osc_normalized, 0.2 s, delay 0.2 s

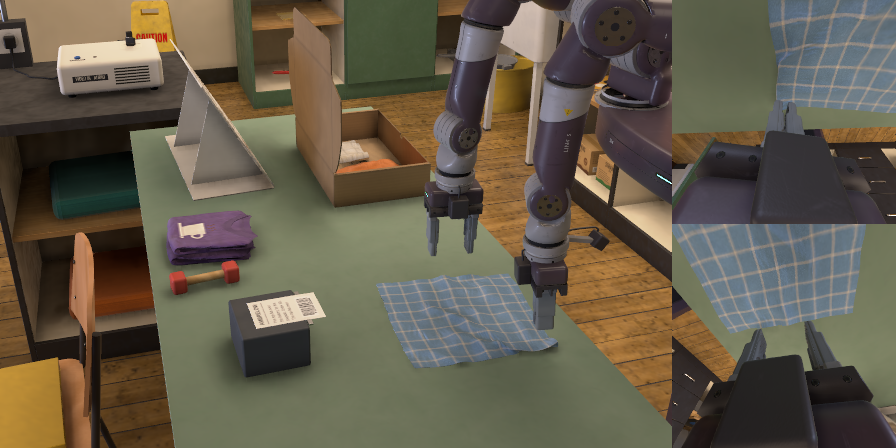R 425 -129 86, 0 -1 -100, 99 -11 0, 57. L 345 89 55, -7 3 -100, -23 -97 -1, 7. Base. Camera 926 1085 815, -20 -86 -47, -97 23 -1

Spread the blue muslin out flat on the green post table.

[0.000, 0.000, 0.000, 0.000, 0.000, 0.000, -0.21, 0.000, 0.002, -0.112, 0.011, 0.008, 0.014, 0.82, 0.000, 0.000, 0.000]
